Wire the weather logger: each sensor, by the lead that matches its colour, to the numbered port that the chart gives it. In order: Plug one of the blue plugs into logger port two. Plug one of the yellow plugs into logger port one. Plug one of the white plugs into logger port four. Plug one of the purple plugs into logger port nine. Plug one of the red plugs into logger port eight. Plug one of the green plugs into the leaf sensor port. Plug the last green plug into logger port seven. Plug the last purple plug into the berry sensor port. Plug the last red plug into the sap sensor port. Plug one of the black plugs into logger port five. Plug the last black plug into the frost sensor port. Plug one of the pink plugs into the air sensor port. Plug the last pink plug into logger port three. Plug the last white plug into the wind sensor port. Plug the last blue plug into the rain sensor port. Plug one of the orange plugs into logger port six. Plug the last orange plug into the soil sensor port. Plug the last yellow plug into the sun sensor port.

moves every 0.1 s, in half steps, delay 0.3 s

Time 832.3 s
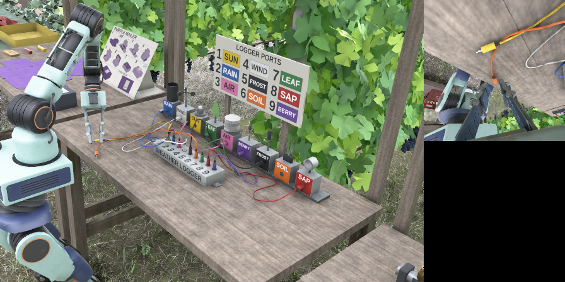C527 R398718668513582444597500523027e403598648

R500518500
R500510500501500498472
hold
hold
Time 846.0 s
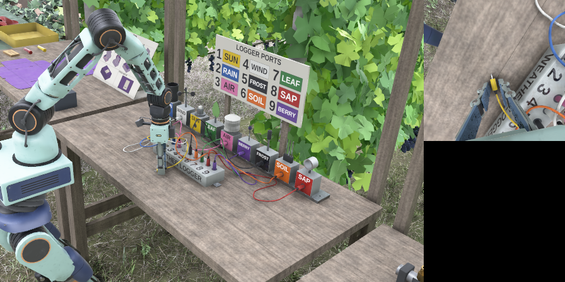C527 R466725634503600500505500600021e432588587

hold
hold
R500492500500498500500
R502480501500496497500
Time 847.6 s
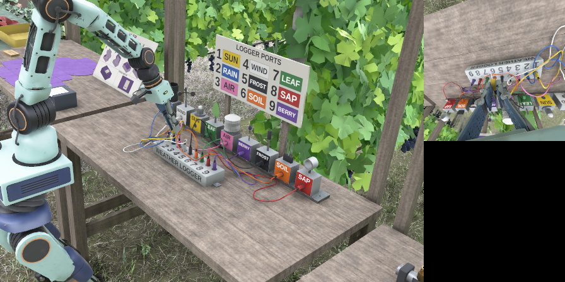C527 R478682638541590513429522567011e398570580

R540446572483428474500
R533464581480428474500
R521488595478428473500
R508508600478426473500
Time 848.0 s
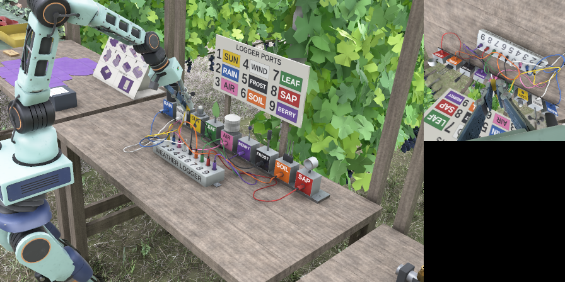C527 R488665649548584527412544517011e398570572

R498528599476428476500
R490542594474430478500
R484554592474428478500
R479562585473428479500
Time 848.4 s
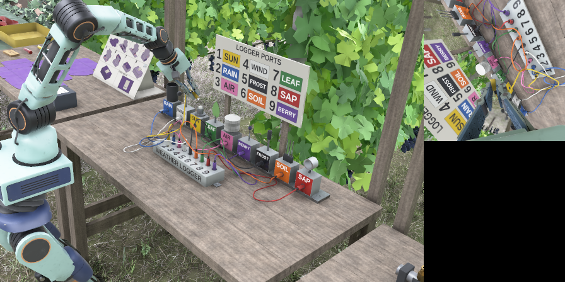C527 R491664669545581539428558462011e415579569

R477568578470430479500
R477574572469432478500
R475580568467432480500
R479584561465432480500
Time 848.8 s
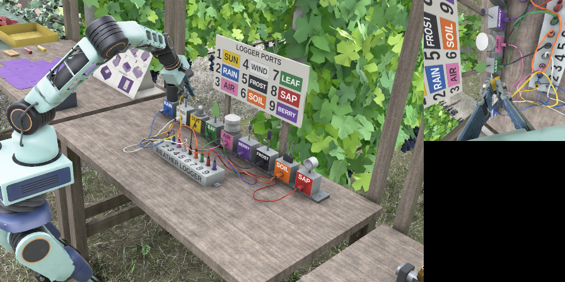C527 R488676689535583544470554421011e434591577

R481588552465432480500
R482592548463434481500
R490588539466444481500
R495582533472454484500
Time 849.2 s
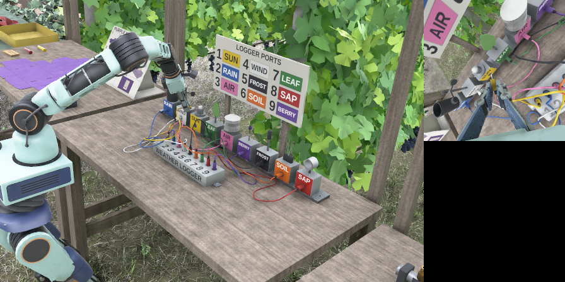C527 R483694703527589537523531408011e446605592

R500564524481468489500
R505548515487480494500
R506532511493490496500
R506518508498496499500
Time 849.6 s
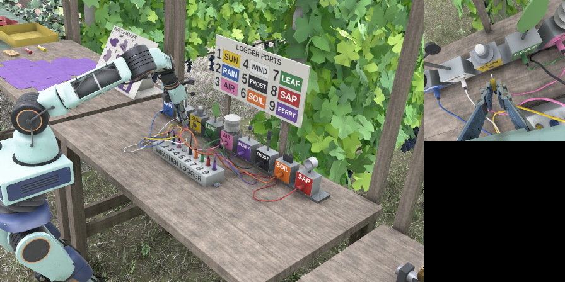C527 R481713711526593526560505421011e451619609

R505506504
hold
hold
hold
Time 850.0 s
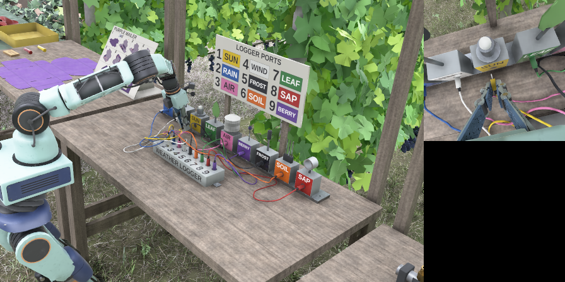C527 R482719714526594523566500425011e451624615

R506500500499500502500
R511500499497500503500
R516500500497502503500
R516500503497502503500
R516500509
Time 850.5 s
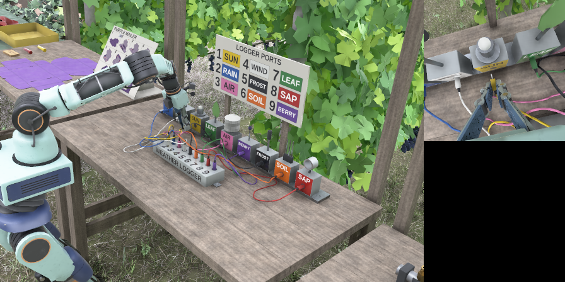C527 R483719713526594523566500425011e451625615

R516500512
R518500513
R519498514503500497500
R524498518
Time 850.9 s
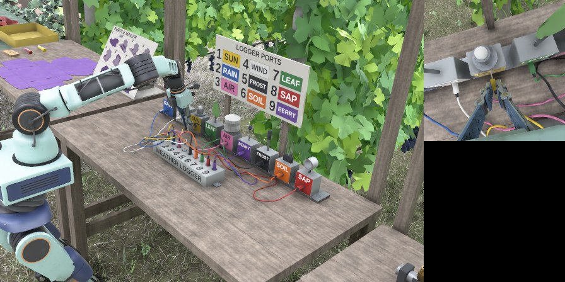C527 R486719714524595521566500424011e451628617

R527496521504500495500
R527494521505500494500
R528494522
hold
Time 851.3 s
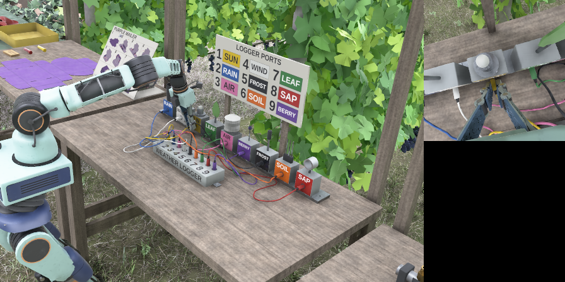C527 R489719716524595521566500425011e451630620

hold
R521496516505500494500
R515498510504500495500
R512498511
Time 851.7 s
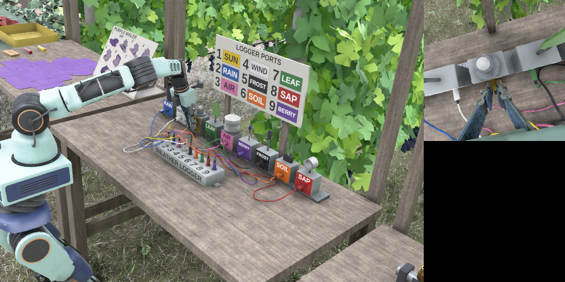C527 R489719716523595520566500425011e451631621

hold
hold
R505498504501500498500
R498500499500500500500
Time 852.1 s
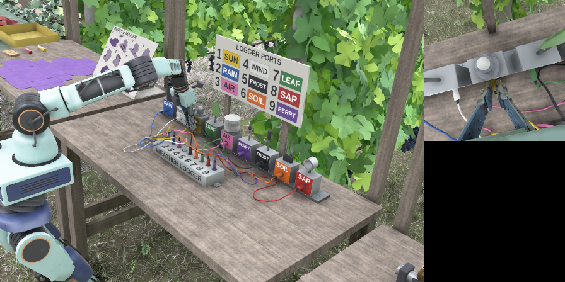C527 R489719716524595520566499425011e451630621

R497500497
R497500497500500500512
hold
hold
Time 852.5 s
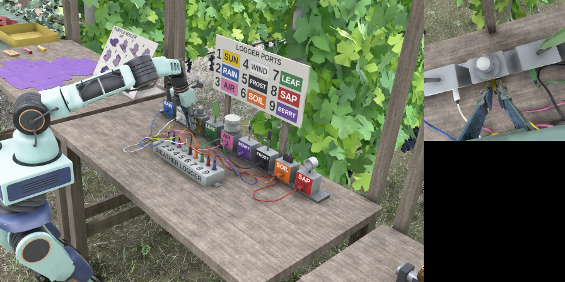C527 R489719716524595520566499425011e451630620

hold
R498498499
R497492497
R497484497
R494468495
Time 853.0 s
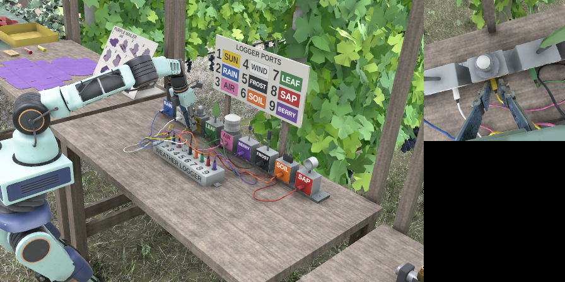C527 R488719716524595520566499425023e451629620

R487454491
R476438482504500501500
R465426473506500502500
R455422458507498501500
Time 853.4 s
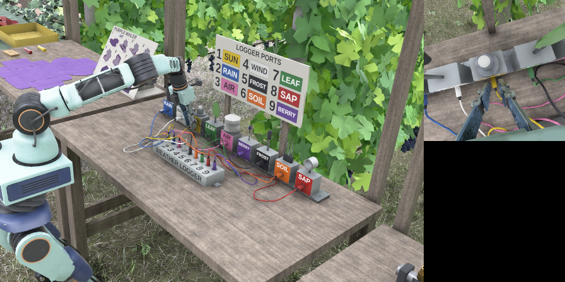C527 R487715715524595520566499425023e451627618

R441426452509498502526
R432432444509498502500
R429440438504496501500
R425442434
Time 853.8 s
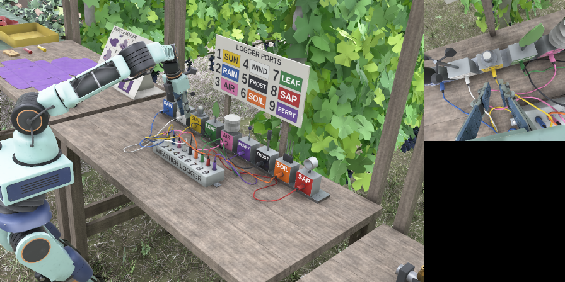C527 R480700709524594524566502425023e449614608

R423442436496500502500
R423444436492502501500e452448448
R426448436490502499500e452454455
R438454443490502502500e455460463
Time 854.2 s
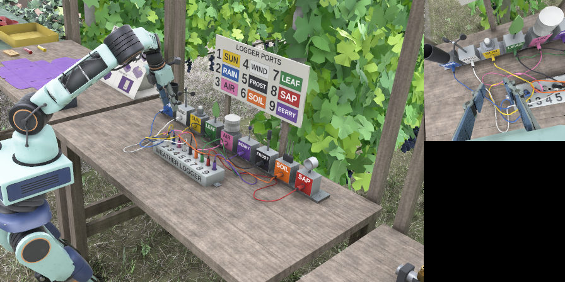C527 R465686696523593529568506427049e441599591

R449462455490502502500e463468473
R464474471493502502500
R477484480496502502500
R489492491
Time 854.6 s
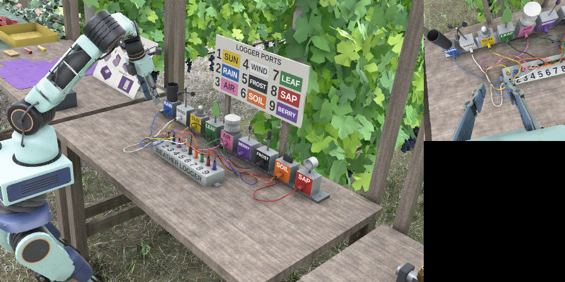C527 R449675682524594523567501425049e430587580

hold
hold
hold
R500500500
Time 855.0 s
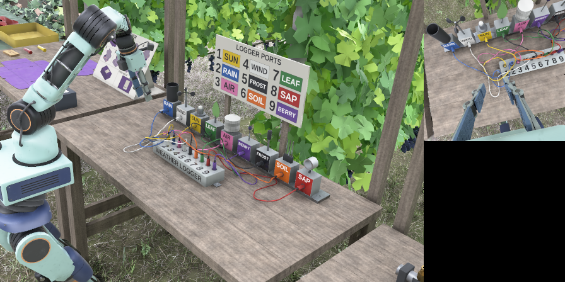C527 R444671677524595520566499425049e426584577

hold
hold
hold
hold
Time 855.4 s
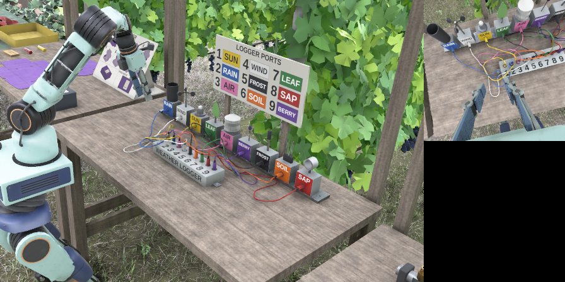C527 R444671677524595520566499425049e426585577

hold
hold
hold
hold
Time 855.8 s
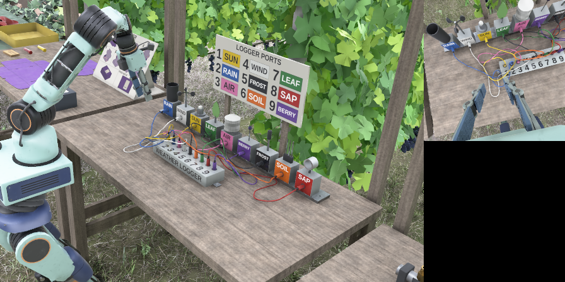C527 R444671677524595520566499425049e426585577

hold
hold
hold
hold
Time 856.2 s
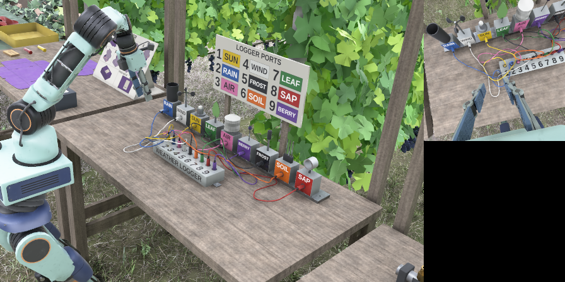C527 R444671677524595520566499425049e426585577

done
